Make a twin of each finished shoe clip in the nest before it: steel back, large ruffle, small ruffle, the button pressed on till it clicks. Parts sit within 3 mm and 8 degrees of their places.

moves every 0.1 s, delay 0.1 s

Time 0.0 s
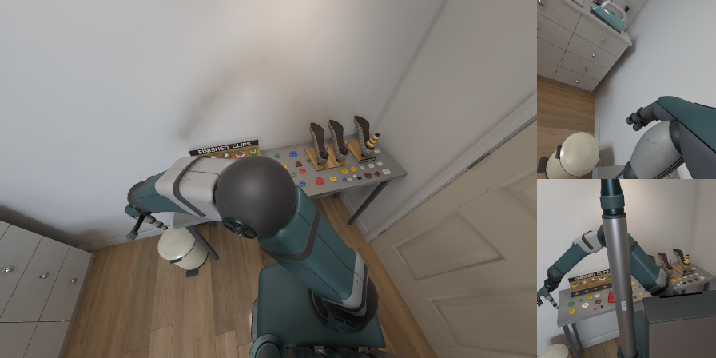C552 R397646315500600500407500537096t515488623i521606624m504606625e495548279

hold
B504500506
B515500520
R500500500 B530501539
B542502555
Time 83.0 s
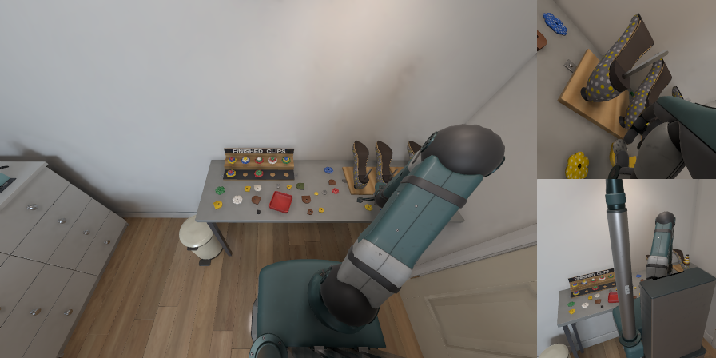C552 R623684362530595503537485592006t518531607i518561609m507544566e578555307

R443500513501490502500m500500498
R444500514501489502500m500500498
R444500514501489502500
R444501515501488502500
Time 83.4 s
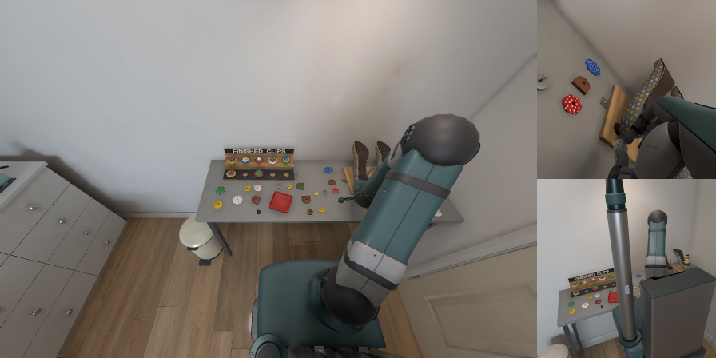C552 R600684368527596509523485596006t518531607i518561608m507545564e569553311

R443501516501488502500
R443500516502488502500
R444500517502488502500
R444500518501488502500
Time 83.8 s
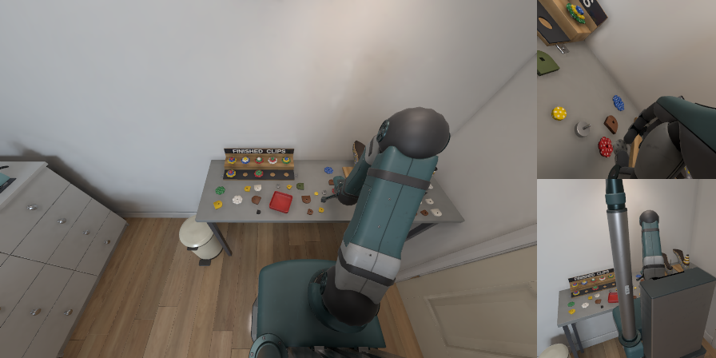C552 R578684374523596515507483598006t518531607i518561608m507545563e559552315

R444500519501488502500
R444500519501489502500
R445500519501489502500
R445500520501489502500
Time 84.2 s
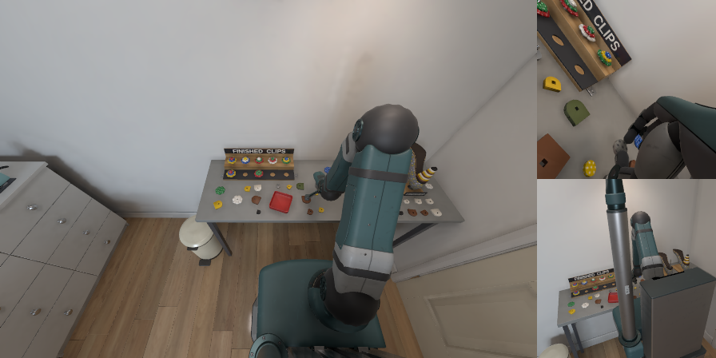C552 R558684380519596519492482598006t518531607i518561608m507545563e551553317

R445500521501489502500
R445500522500490502500
R446500522500490502500
R446500523500491502500
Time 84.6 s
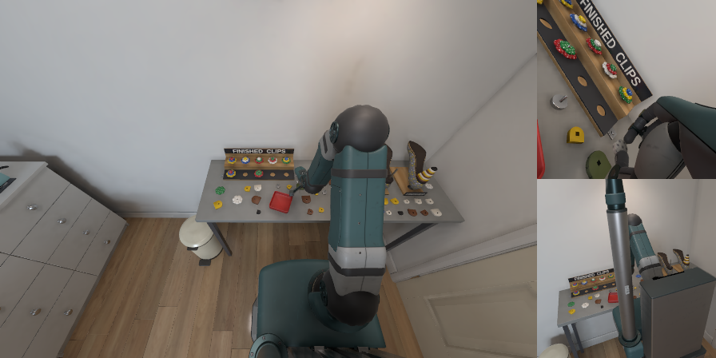C552 R534684390513597522476481595006t518531607i518561608m507545563e538556320

R447500522501491502500
R447499523501491502500
R447500522500491501500
R447501522500492501500
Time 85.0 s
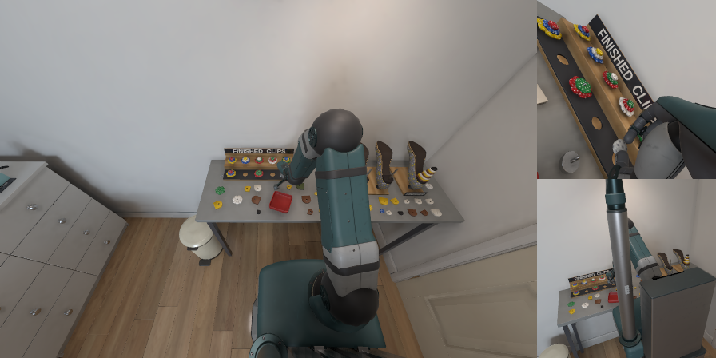C552 R513684400508597524465480591006t518531607i518561608m507545563e529560323

R447504522500492501500
R452508520501493501500
R459512516501494501500
R472514510500496501500
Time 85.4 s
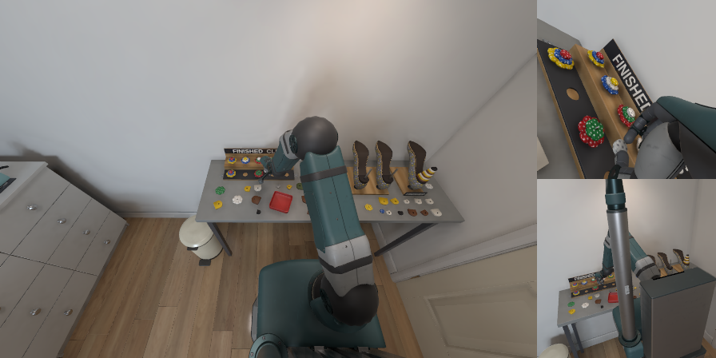C552 R493686409505597525455480587006t518531607i518561608m507545563e521568327

R483513506500498500500
R492508502t499502499i501496498
Rt499501499m500500502
Rm500500503
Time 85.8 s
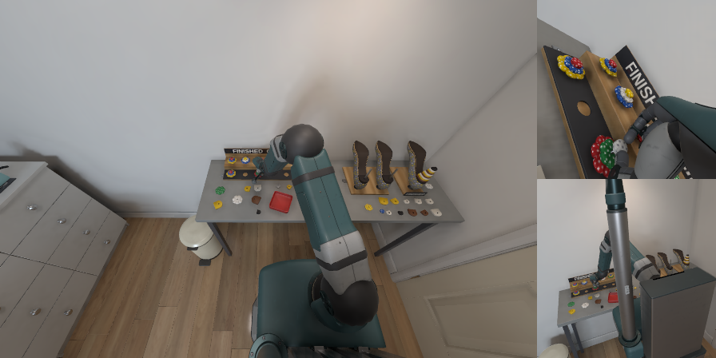C552 R486691411504597525453480586006t518531607i518561608m507545563e518572329

Ri500496498m500499503
R500500500m500499503
R501503501
R502506501
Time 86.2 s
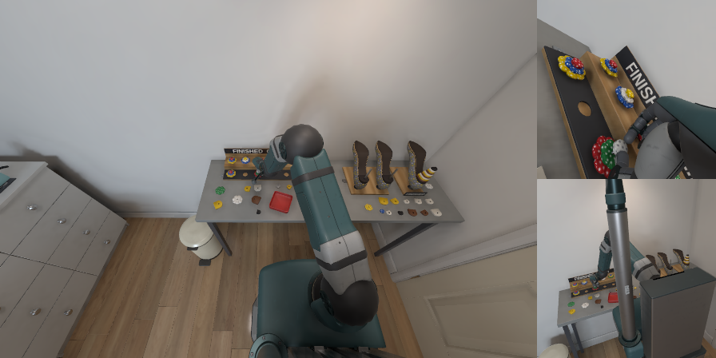C552 R486691411503597525453480586006t518531607i518560608m507544567e518572329

R502508501
R501507500
R500504500
hold
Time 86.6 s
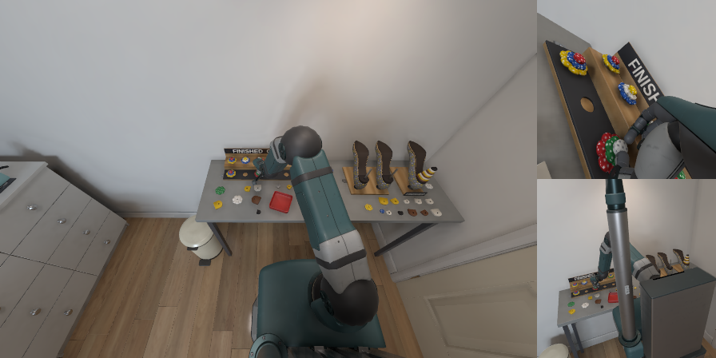C552 R487693411504597525453480586006t517531607i518561608m507544568e518574330

hold
R500504500t499502499i501495498
R500507500t499502498m500501499
R501509499500500500500i501494497m500501498
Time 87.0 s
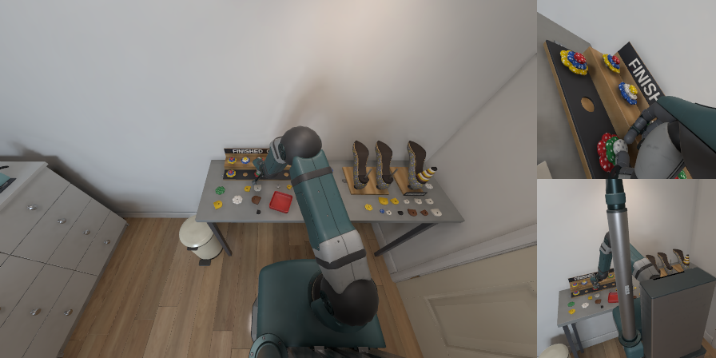C552 R487694412504597525453479586006t517532606i518561609m507544568e518575331

R501511499t500502499m500500497
Rm500500497
Rt501501501
R500505500m500501498
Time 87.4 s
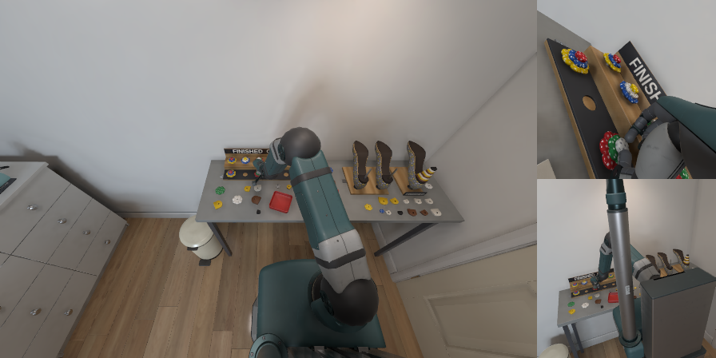C552 R487695412503597526453479586005t516533604i518563608m507544564e517575331

R500501500
R500501500
R501501500
hold
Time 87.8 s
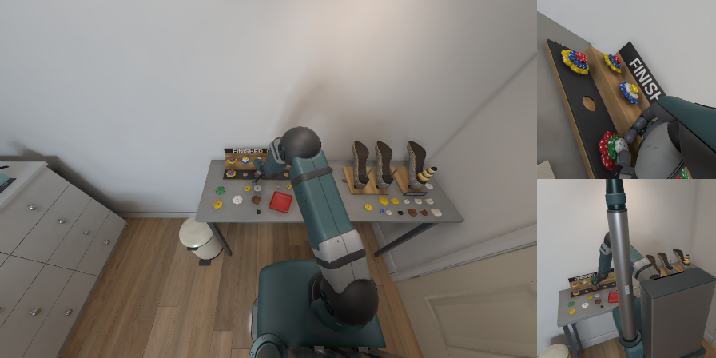C552 R487694411503597525453479586006t517532605i518562609m507545563e518574330

hold
R500500500t501502499
hold
hold
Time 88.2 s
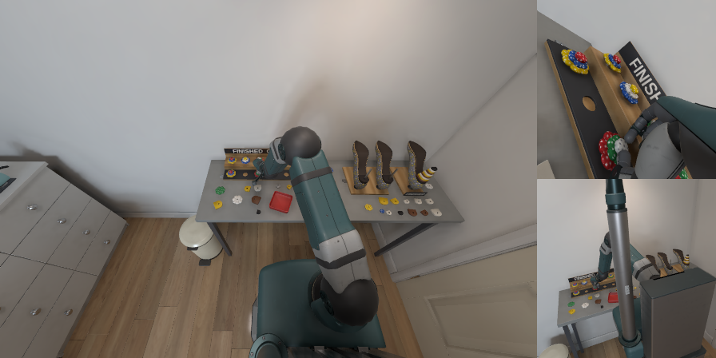C552 R487694411504597525453480586006t517532605i518562609m507545563e518574330

hold
Ri501494497
Rt500501500i500498499
Rt500499500i500501500
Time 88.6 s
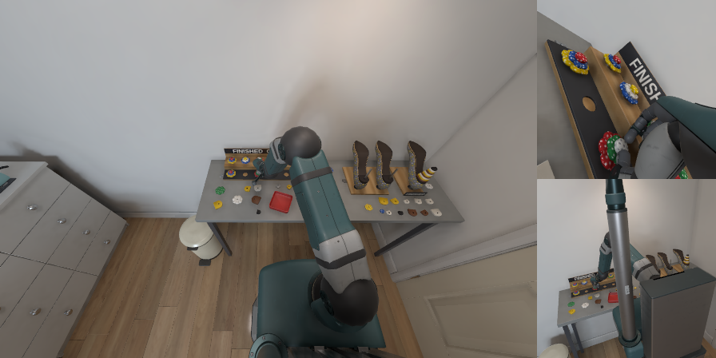C552 R487694411504597525453480586006t517532605i518562609m507545563e518574330

Rt500497501i500503500
Rt499494501i499505500
Ri499506499m500499504
Rt500497500i500504499m500499506
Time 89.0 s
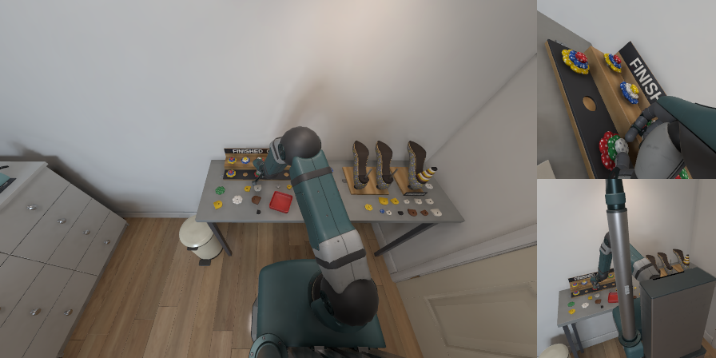C552 R487694411504597525453480586013t517528606i517566609m507545564e518574330

Ri500501499
Rm499500506
Rm499500506
hold
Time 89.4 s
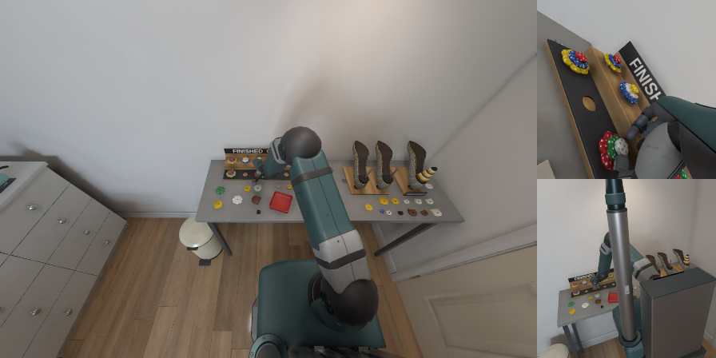C552 R487694411504597525453480586014t517527606i517568608m506544572e518574330

R502495499
R505490497500501500500
R515486490499502500500
R526485483497503499500
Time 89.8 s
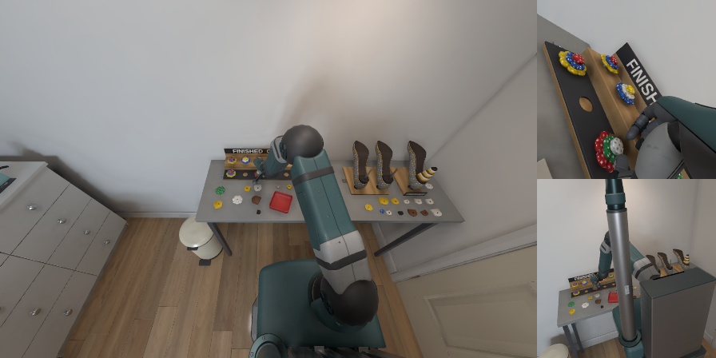C552 R490691409504597525454480587014t517527606i517568608m506544574e519571328

R536488476494504497500
R543495471491505496500
R543501471491506497500
R540504474493506497500
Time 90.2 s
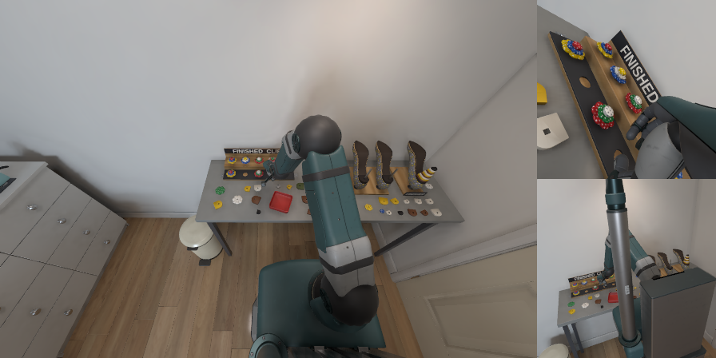C552 R505688398509598515460490591014t517527606i517568608m506544574e526562324

R531507480495504498500
R521508487498503499500
R512506493
hold
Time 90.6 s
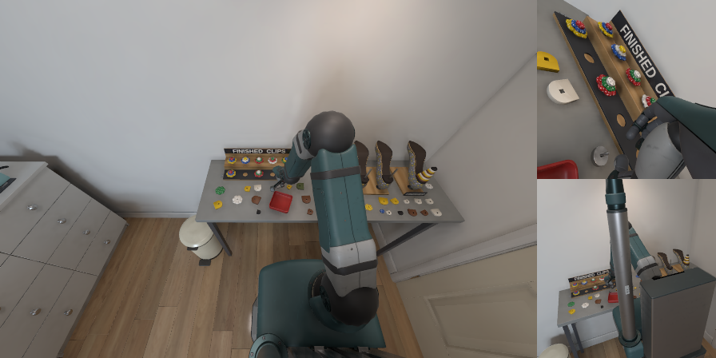C552 R515691392511599511464494593014t517527606i517568608m506544574e530560323

hold
R501500501499500500500
hold
hold
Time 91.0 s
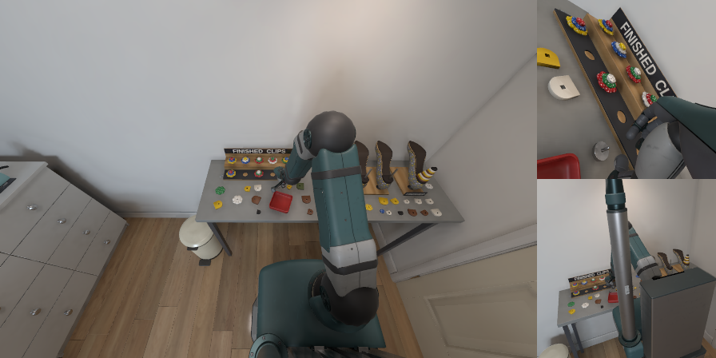C552 R515691392511599510464495593014t517527606i517568608m506544574e530560323

R499505500499504503500t500503500i500496500
R497510500498507506500t500502500i500498499
R497514500498509508500t501504499i501496498m500500498
R497515500498509507500t500499500i500499499m500500501
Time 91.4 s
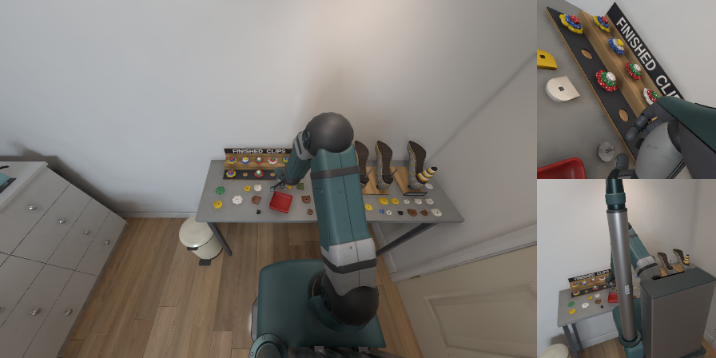C552 R514694392505600507472495596011t517529606i518565607m506544573e530563325

R498514500499506505500t500502499i500497499m500500499
R499511500t500504499i500495499m500500497
R500506500t500499501i500500501m500500501
Rt500502500i500498500m500500501
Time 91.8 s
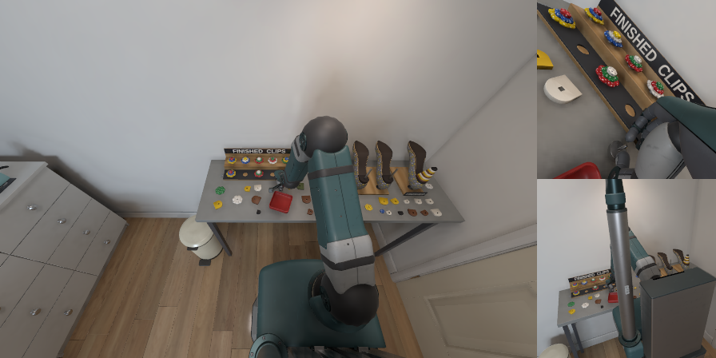C552 R513699392501600506478495597006t517531605i518562606m506543571e529566328

Rt500499501i500500501m500500503
Rt501503499i501497499m500500499
Rt501500500i500499500m500500501
Rt500504501i500496501
Ri500496501
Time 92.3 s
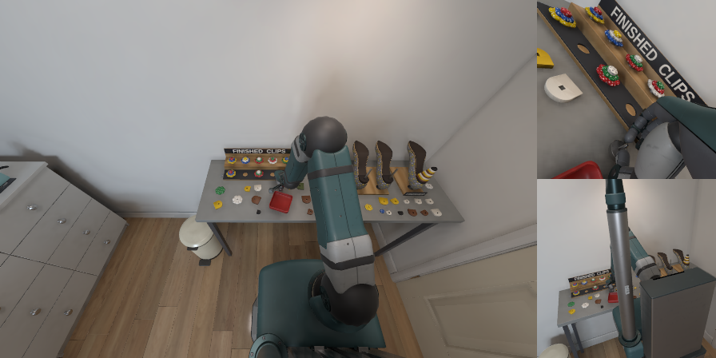C552 R513699392501600506477495597005t518532606i518561607m506543573e529566328

hold
Rt500503500i501495500
Ri501495500
Rt500502500i500495500
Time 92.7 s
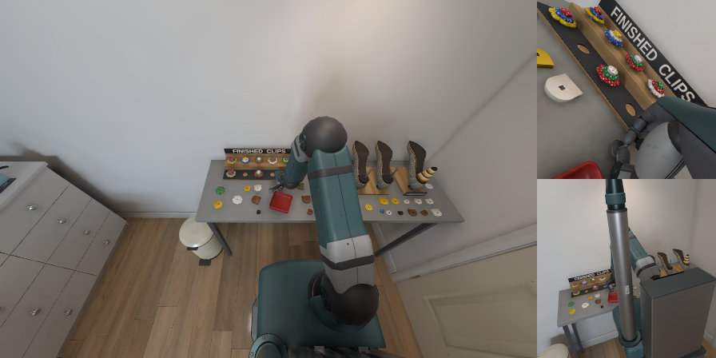C552 R513699392501600506477495597000t518536607i519556608m506543574e529566328

Rt500498499i500499499
Rt500500498i500498498m500500499
Rt501503497i501496497m500500497
hold
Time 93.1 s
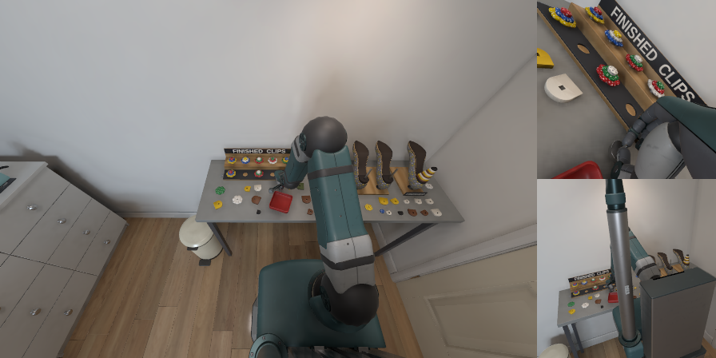C552 R513699392501600506477495597000t518536605i519553607m506543573e529566328

Rt500503499m500500497
Rm500500497
Rm500500497
Rm500500497
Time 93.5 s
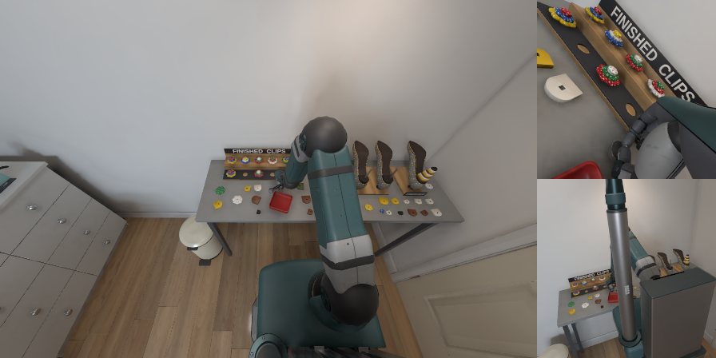C552 R513699392501600506477495597000t517537605i519553607m506543569e529566328

R500499500i500497499m500500497
R500495500
R498490500t501503499m500500497
R494481502501499500500
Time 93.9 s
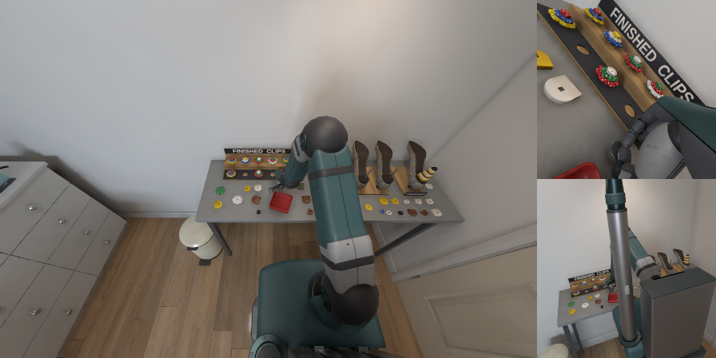C552 R513697392501600506477495597000t517537605i519552607m506543566e529565327

R487474506502497500500
R474473512504495501500m500501498
R461477517506493502500
R452487521508492502500
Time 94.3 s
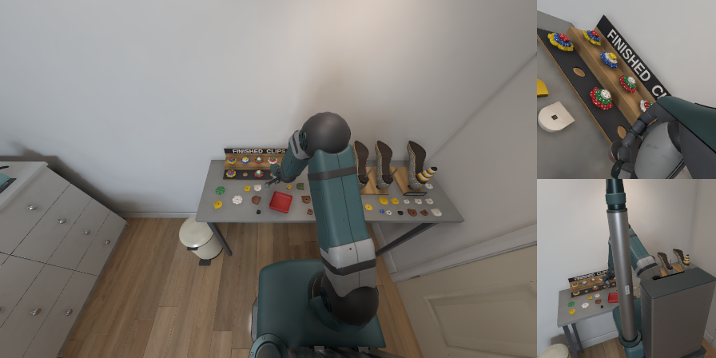C552 R503687396500599511471489595000t518537605i519552607m506544563e526561323

R448494523508491503500
R446500523508492503500
R447503522507492503500
R451507520506493503500
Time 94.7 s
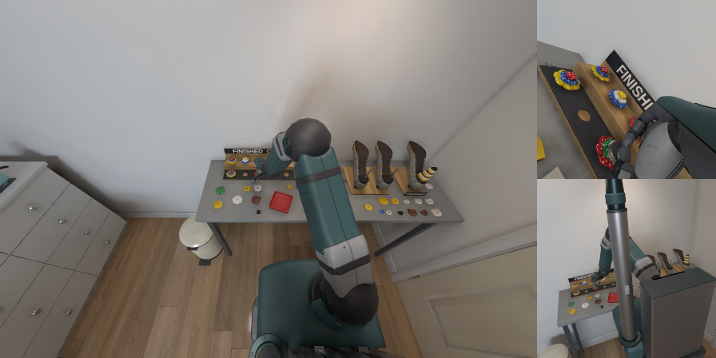C552 R482686406495598521461478590000t518537605i519552607m506544563e517567325

R457511518504494502500
R470513512
R482512507501498501500
R492508502
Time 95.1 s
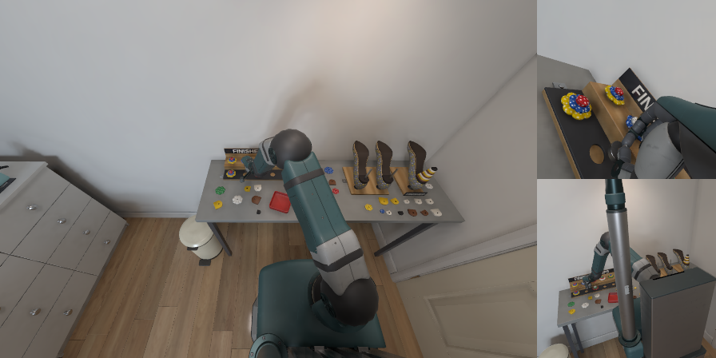C552 R469690412492597524456475586000t518537605i519552607m506544563e511576328

R497503500
hold
hold
R499505499
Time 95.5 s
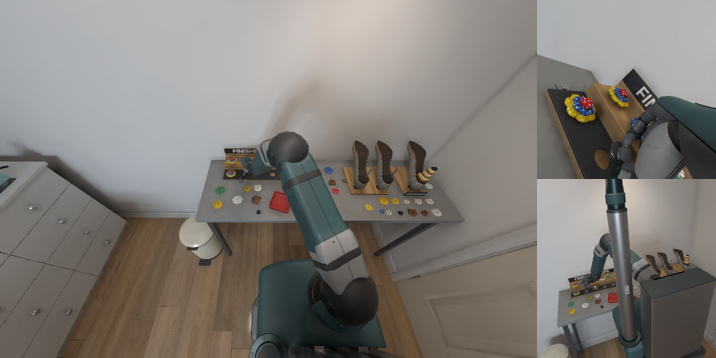C552 R468691412491597525456474586000t518537605i519552607m506544563e511577329

R498509498500499500500
R497511498
R498509499
R499507500
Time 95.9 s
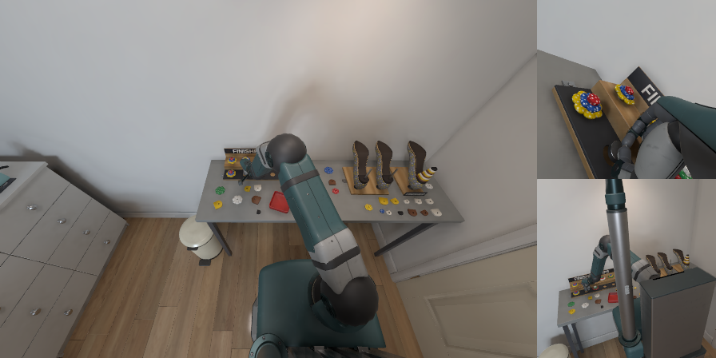C552 R467695411491597524455474586000t518537605i519552607m506544563e510579330

R500505500
R500503500
hold
hold
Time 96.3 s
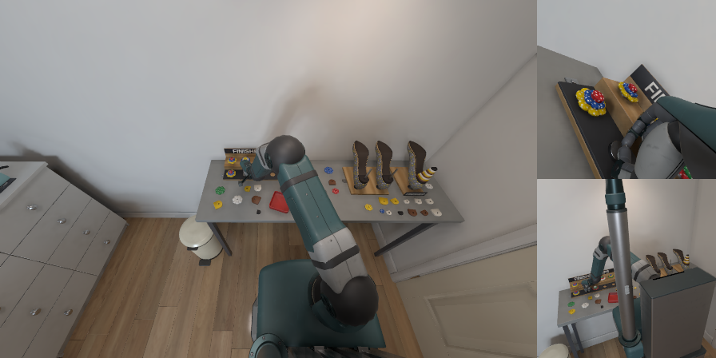C552 R467697412491597525456474586000t518537605i519552607m506544563e509581330

Rt500503499m500501500
Rt500501500i500499500m500501500
Rt500499500i500501500m500499500
Rt500497500i499503500m500499500
Rt500495500i499505500
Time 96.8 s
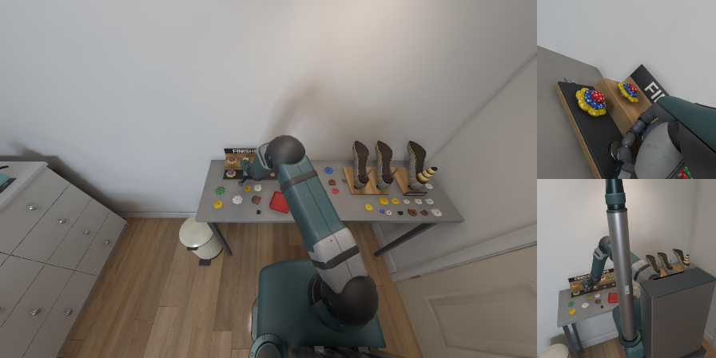C552 R467696412491597525456474586000t518535606i519554608m506544563e509581330

Rt500494501i499509500m500499505
Rt500498501i499506500m500500506
Rm500500506
Rm500500506
